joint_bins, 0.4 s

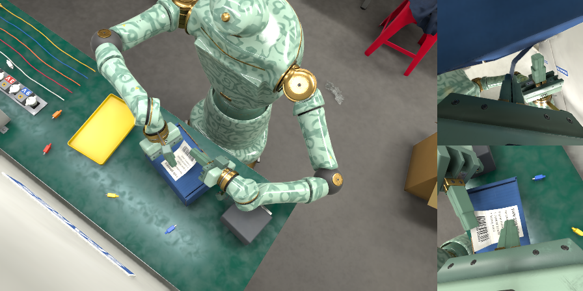R joints 119 14 -84 86 -104 85 -29, 574 72 126, 10 45 -89, 98 -21 0, 0. L joints 76 57 -52 109 -56 66 62, 511 109 141, -9 -98 -19, 81 -19 56, 0. Torso joints 136. Base. Camera 808 323 1078, -36 -17 -92, -60 79 9

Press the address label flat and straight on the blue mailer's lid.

119 125 124 128 123 119 132 1 128 128 128 128 128 128 128 0 128 128 128 128
